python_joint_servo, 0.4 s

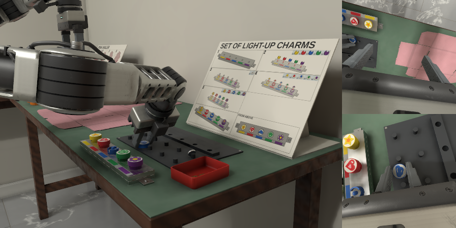R joints 78 51 -88 85 -60 62 -67, 496 -162 802, 0 64 -77, 100 0 0, 31. L joints 119 24 -92 94 -63 97 -109, 403 61 1021, 0 0 -100, 0 100 0, 110. Torso joints 294. Base. Camera 123 -877 1051, 53 82 -22, 84 -55 -3
right.servo_j([1.353, 0.885, -1.529, 1.478, -1.053, 1.088, -1.178])
right.gripper.move(0.031)
left.servo_j([2.077, 0.419, -1.610, 1.643, -1.096, 1.702, -1.896])
left.gripper.move(0.110)
torso.move(0.294)
base.move(0.000, 0.000, 0.000)

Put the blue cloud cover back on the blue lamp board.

right.servo_j([1.411, 0.970, -1.505, 1.607, -1.053, 1.127, -1.095])
right.gripper.move(0.000)
left.servo_j([2.078, 0.419, -1.609, 1.644, -1.095, 1.702, -1.894])
